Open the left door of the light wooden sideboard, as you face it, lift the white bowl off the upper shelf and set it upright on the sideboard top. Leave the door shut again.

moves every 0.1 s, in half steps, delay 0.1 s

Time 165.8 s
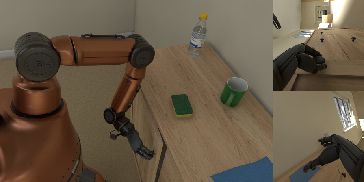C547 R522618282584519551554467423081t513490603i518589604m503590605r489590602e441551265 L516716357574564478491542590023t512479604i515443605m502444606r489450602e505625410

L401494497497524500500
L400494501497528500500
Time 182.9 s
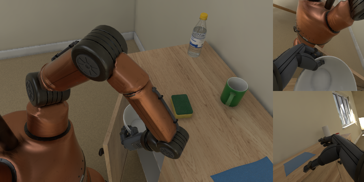C547 R522650282584519551554467423081t513490603i518589604m503590605r489590602e441583265 L500666363478543588573448544000t513466603i520458604m504455605r490455602e483580353

L546468589501504499500e506492538
L550476593
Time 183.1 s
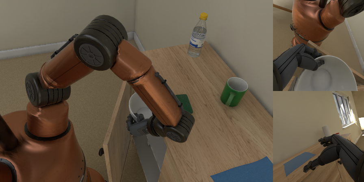C547 R522650282584519551554467423081t513490603i518589604m503590605r489590602e441583265 L505662373479543588573448543000t513466603i519458604m504455605r490456602e484579358

L550480593
L553486593501502499500
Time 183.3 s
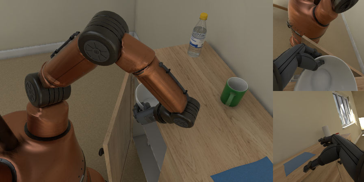C547 R522650282584519551554467423081t513490603i518589604m503590605r489590602e441583265 L510660383479543588574448543000t513466603i519458604m504455605r490456602e486579362

L554492592
L554494592
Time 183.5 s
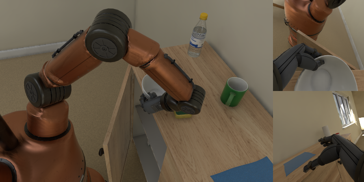C547 R522650282584519551554467423081t513490603i518589604m503590605r489590602e441583265 L516659394480543588574448543000t513466603i519458604m504455605r490456602e489581366

L553498591501498499500t511474485i497512494m500511494
L553502588e538538522
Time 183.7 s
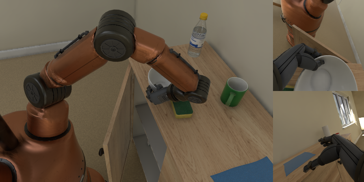C547 R522650282584519551554467423081t513490603i518589604m503590605r489590602e441583265 L522659404479543588574448543000t513466603i519458604m503455605r490456601e492584370

L546514575501498499500
L534522556
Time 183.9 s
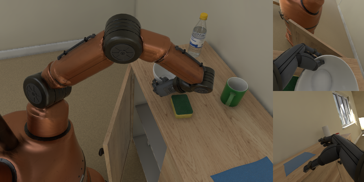C547 R522650282584519551554467423081t513490603i518589604m503590605r489590602e441583265 L527661412478543588573448544000t513466603i519458604m501456604r490456601e497589372

L519528532
L508530512
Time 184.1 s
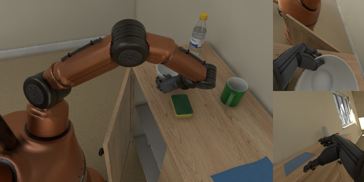C547 R522650282584519551554467423081t513490603i518589604m503590605r489590602e441583265 L530664416478543588573448544000t513466603i519458604m501456604r490456601e499592373

L501518501
L499504499
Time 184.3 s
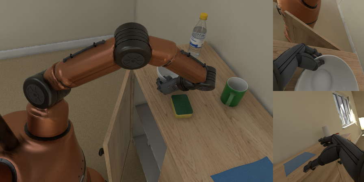C547 R522650282584519551554467423081t513490603i518589604m503590605r489590602e441583265 L530667417478543588573448544000t513466603i519458604m501455604r490456601e500594373

Li497513493m503512493r501508495
hold
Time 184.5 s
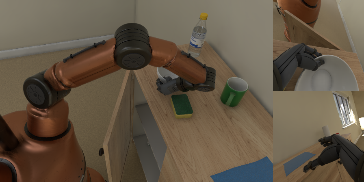C547 R522650282584519551554467423081t513490603i518589604m503590605r489590602e441583265 L530667417478543588573448544000t513466603i519458604m502455604r490456601e500594373

hold
L500498500503500497500m499510494
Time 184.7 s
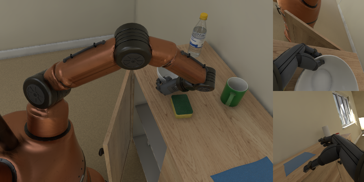C547 R522650282584519551554467423081t513490603i518589604m503590605r489590602e441583265 L530667417478543588573448544000t513466603i519458604m506455604r491456601e500594373

L499500499500500494500
L496504498499500490500
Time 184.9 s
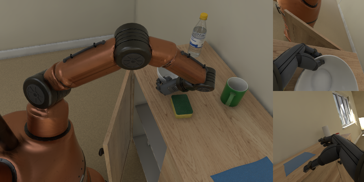C547 R522650282584519551554467423081t513490603i518589604m503590605r489590602e441583265 L530667417479543588572446544000t513466603i519458604m503455604r491456601e500593373

L493506501498500486500
L493506501496500484500t511474485m502512493r500508495
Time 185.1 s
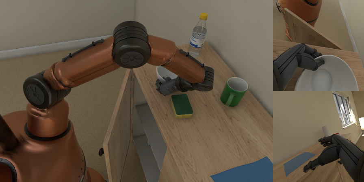C547 R522650282584519551554467423081t513490603i518589604m503590605r489590602e441583265 L529668417481545587570444544000t513466603i519458604m502455604r491456601e499592374

L494506500498500486500
L497504500499500490500
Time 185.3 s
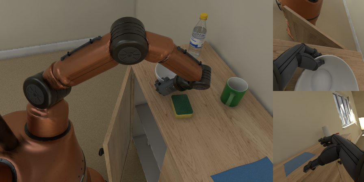C547 R522650282584519551554467423081t513490603i518589604m503590605r489590602e441583265 L529669417483547587567441545000t513466603i519458604m504455604r490456601e497590374

L499502501m501511494
L500502500
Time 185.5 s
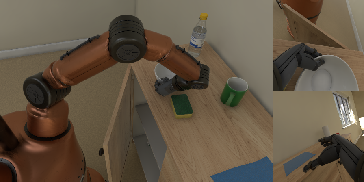C547 R522650282584519551554467423081t513490603i518589604m503590605r489590602e441583265 L529669417484547587566440545000t513466603i519458604m505455604r489456601e497589374

L500502500m499510495
L500502500m496508496r501507496
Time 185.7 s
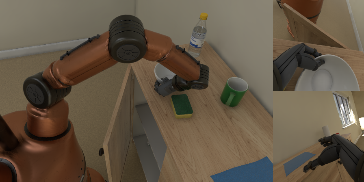C547 R522650282584519551554467423081t513490603i518589604m503590605r489590602e441583265 L529670417484547587566440545000t514466603i519458604m507456604r490457600e497589374

L500498500
Lm499510494
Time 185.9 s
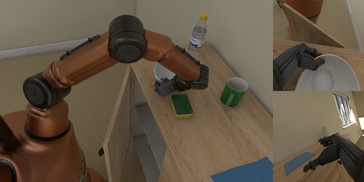C547 R522650282584519551554467423081t513490603i518589604m503590605r489590602e441583265 L529670417484547587566440545000t514466603i519457604m503455604r489457600e497589374

hold
Lm501511493
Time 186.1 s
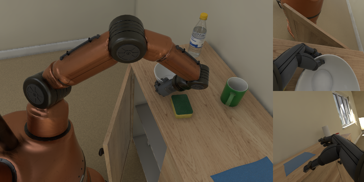C547 R522650282584519551554467423081t513490603i518589604m503590605r489590602e441583265 L529670417484547587566440545000t514466603i519457604m503456604r489457600e497589375

hold
Li497514493m499510495
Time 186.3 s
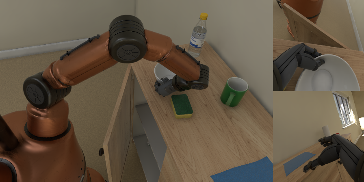C547 R522650282584519551554467423081t513490603i518589604m503590605r489590602e441583265 L529670417484547587566440545000t514466603i519457604m507456604r489457600e497589374

L499498501500500500500t506485493i498508496m497506497r501504498
Lt500499500i500501500m499501500r500501500
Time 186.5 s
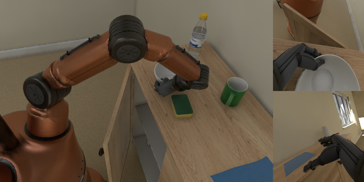C547 R522650282584519551554467423081t513490603i518589604m503590605r489590602e441583265 L529670417484547586566440545000t514466603i519457604m504455604r489457600e497589375

Lt500502500i500498500m502498500r500498500
Lt501503500i501496500m501496500r500496500
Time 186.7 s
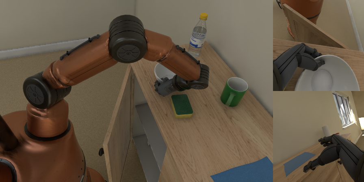C547 R522650282584519551554467423081t513490603i518589604m503590605r489590602e441583265 L529670417484548586566440545000t513468603i519456604m505455605r489456601e497589375

Lt501508500i501488500m501491500r499490501
Lt500511501i500487501m500489501r500490501
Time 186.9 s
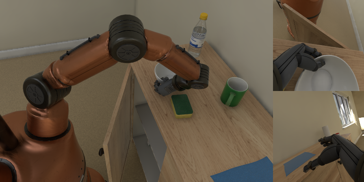C547 R522650282584519551554467423081t513490603i518589604m503590605r489590602e441583265 L529670417484548586566440545006t514471603i520452604m505451604r489452601e497589375

Li499490501m499492501r500491501
Lt499504501i498496501r501495501
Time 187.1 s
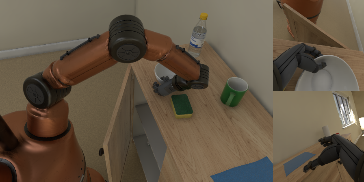C547 R522650282584519551554467423081t513490603i518589604m503590605r489590602e441583265 L529670417484547587566440545021t513478604i519444605m505444605r489445601e497589375

Lm498498500r501497501
Lm499499500
